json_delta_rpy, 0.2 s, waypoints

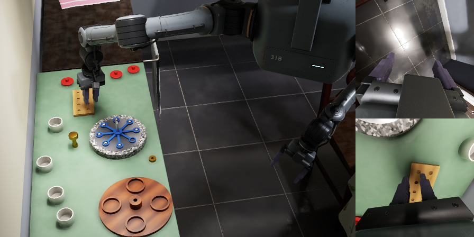R 171 -739 917, 6 -11 -99, 76 -64 12, 27. L 161 34 789, 26 -38 -89, -15 -92 35, 94. Base. Camera 1464 86 2193, -69 -25 -68, -34 94 0

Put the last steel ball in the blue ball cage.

{"right": {"position": {"x": -44.0, "y": -25.0, "z": -3.0}, "rotation": {"roll": -1.5, "pitch": -0.4, "yaw": -11.0}}, "left": {"position": {"x": 0.4, "y": 0.3, "z": -0.3}}}
